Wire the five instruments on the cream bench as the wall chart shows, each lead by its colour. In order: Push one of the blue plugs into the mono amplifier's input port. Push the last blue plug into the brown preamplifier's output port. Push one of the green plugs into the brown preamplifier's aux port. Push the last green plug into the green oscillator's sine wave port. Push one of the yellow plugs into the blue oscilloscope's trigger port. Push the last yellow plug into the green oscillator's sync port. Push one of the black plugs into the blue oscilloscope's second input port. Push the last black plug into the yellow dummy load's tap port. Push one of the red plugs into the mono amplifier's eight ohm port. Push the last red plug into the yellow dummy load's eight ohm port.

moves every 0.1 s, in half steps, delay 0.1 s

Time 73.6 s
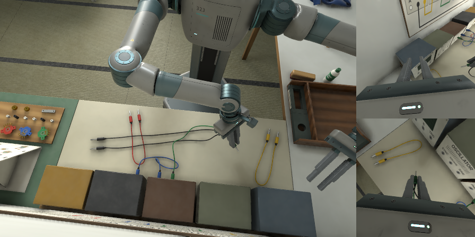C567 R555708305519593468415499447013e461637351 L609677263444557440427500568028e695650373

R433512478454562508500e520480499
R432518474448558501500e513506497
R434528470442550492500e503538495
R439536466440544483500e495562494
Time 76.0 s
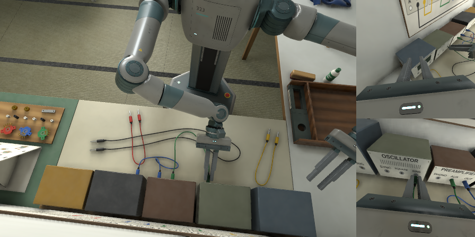C567 R531719272490554416401499511013e462652350 L609677264444557440427500568028e695650373

R494496466
R495494476
R495496488496500501500
R497496503497500500515e500494500
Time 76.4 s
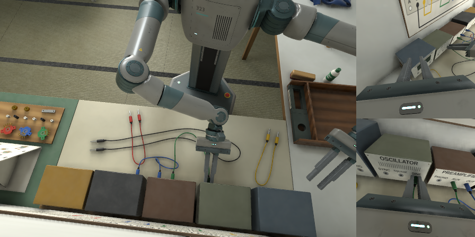C567 R531719270491554416401500511013e462652350 L609677264444557440427500568028e695651373

R497496505
hold
hold
R500494506500500500500
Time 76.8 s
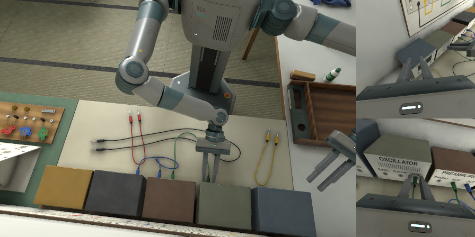C567 R531719270491553416401500511028e462651350 L609677263444558440427500568028e695650373

hold
R500498503
hold
hold
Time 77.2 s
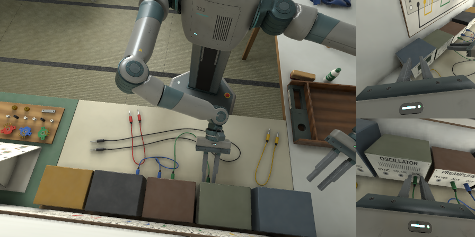C567 R531719271491554416401500511028e462651350 L609677263444557440427500568028e695650373

hold
R499484511 L493502519500510500500
R500464524 L490510538502522499500
R494428542 L487520561503540495500
R485398556503500500500e469428511 L483524578506556492500
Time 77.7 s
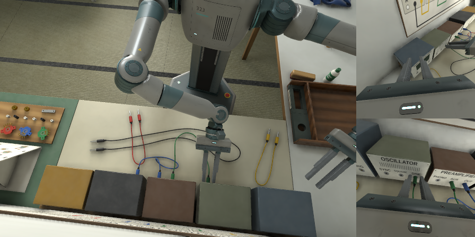C567 R531715273491554416401500511028e460647350 L608679267440558445433500574028e696650375

R463378546e453410519 L482528582505568490500
R439376527506500500500e434404531 L482526580505576490500
R413382507e419414541 L484528573503580492500
R401390496504500499500e410424549 L486526566502582490500
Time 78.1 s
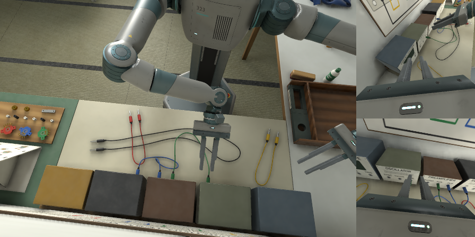C567 R524695280491555417401500511028e448631355 L605684281427563476469500595028e694651371

R408412495e423444546 L489528557501580492500
R425436496 L492528552499580490500
R456464498 L494530548498580491500
L495530546498580491500e435516410
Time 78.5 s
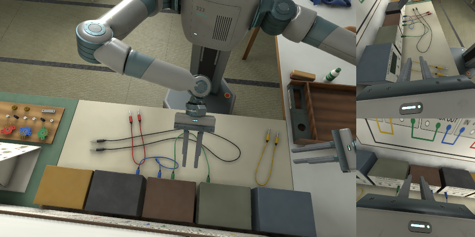C567 R508680279491557418401500511028e436622363 L603690292428568518524500597028e686655358

L494532545498580491500e432512416
L494532542496580493500
L493532541495580494500
L494534542495580494500
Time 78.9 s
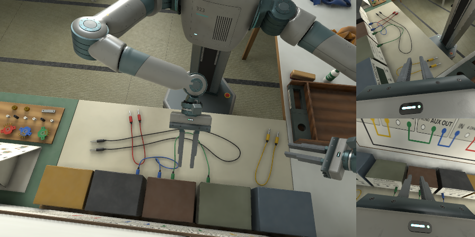C567 R508679278491557418401500511028e436622363 L603696299445570545563501577028e675657344

L494534542495580494500e431502436
L494534539495580494500e436486444
L494536539495580497500e440468449
R498496504 L496538541493580498500e446460457
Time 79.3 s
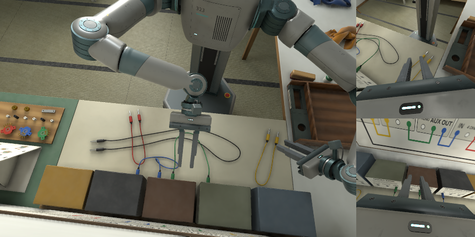C567 R507679278491557418401500511028e436622363 L602702306474573563593500537028e664655334

L497544542493580498500e449460460
Re503502497 L499548541494578500500e451462465
Re503500497 L499550538496568501500e457464471
L501548531496554501500e461466476
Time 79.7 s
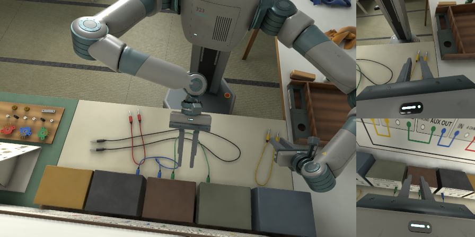C567 R507679279491557418401500511028e436622363 L601711313507576565599500488028e656648328

L503540524497538500500
L503530519497524500500
L501516513500512500500
hold
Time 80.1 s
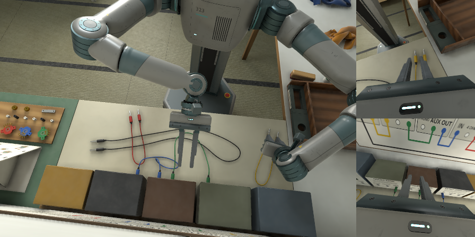C567 R507679279491557418401500511028e436622363 L602718317522577560594500466028e653646327

hold
L498498501
hold
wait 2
L502520517
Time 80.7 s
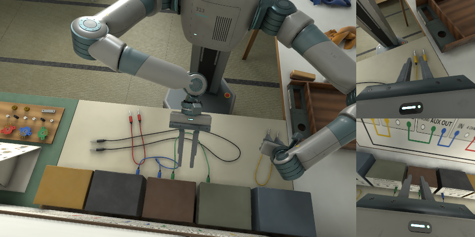C567 R507679279491557418401500511028e436622363 L602719317522576560594501465028e653646327

L503542531497498500500
L505550530
L503540516
L500526506500500500500
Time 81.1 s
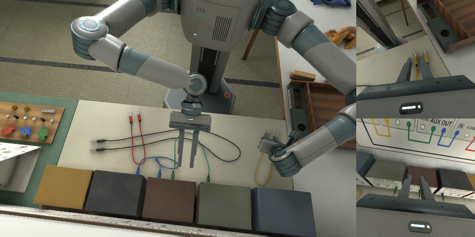C567 R508679279491557418401500511028e436622363 L603726321522577560594500466028e655650328

L498516501
hold
hold
hold
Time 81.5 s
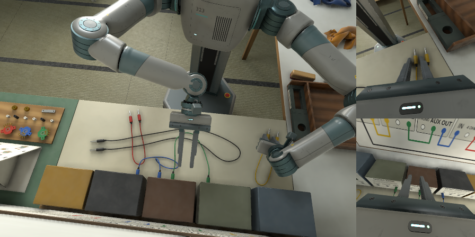C567 R507679279491557418401500511028e436622363 L603729321522577560594500465028e654651327

L500498503500500500472
hold
hold
hold
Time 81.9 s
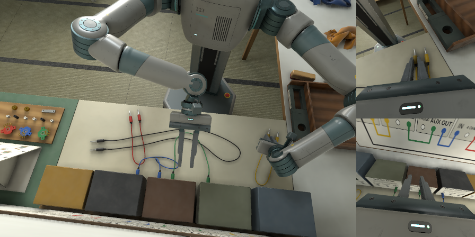C567 R507679279491557418401500511028e436622363 L603729321522577560594500465013e654651328

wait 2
L498484501498488501500
L497470503497472500500e522486513
L496454498494450502500e546478532
L493448495491434505500e565478547
L491450489485426507500e574480558
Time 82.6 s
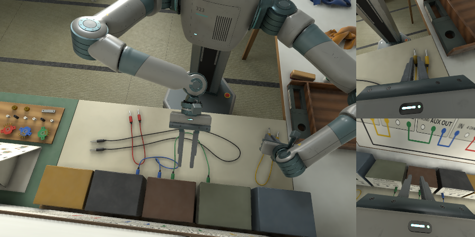C567 R507679279491557418401500511028e436622363 L602724320509578561599500485013e662648333

L487456485482424507500
L481464482480424504500
L479472476480422501500
L478482474479422500500
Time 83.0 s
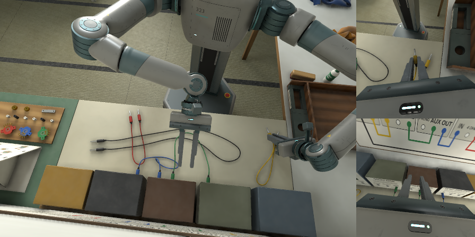C567 R508679279491557418401500511028e436622363 L600717317479585549595505532013e676646345

L476488473479422497500
L476492473482422494500e539494548
L478494472485422495500e534496542
L479496473488422495500e527498535
